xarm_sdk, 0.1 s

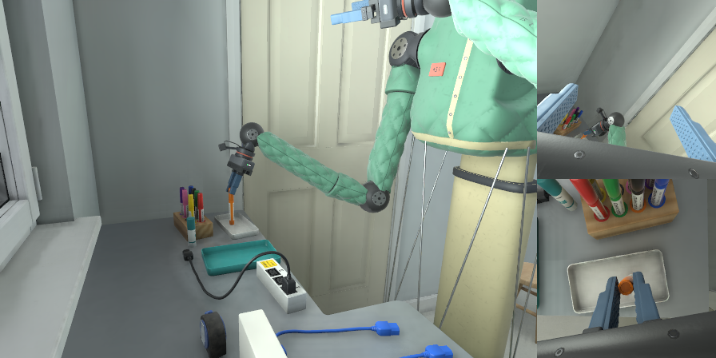R 751 -329 134, 40 5 -91, 13 -99 0, 16. L 579 78 660, 52 -85 -7, -78 -51 36, 110. Camera 1083 837 503, -36 -89 -26, -93 38 0
right.set_servo_cartesian([751.3, -328.5, 134.3, 179.8, -24.0, 7.8])
right.set_gripper_position(124)
left.set_servo_cartesian([579.0, 77.9, 659.5, 100.9, -68.8, 21.3])
left.set_gripper_position(850)

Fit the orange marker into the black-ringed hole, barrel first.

right.set_servo_cartesian([750.6, -329.1, 140.2, 179.9, -24.1, 7.8])
right.set_gripper_position(70)
left.set_servo_cartesian([578.9, 77.9, 659.5, 100.9, -68.7, 21.3])
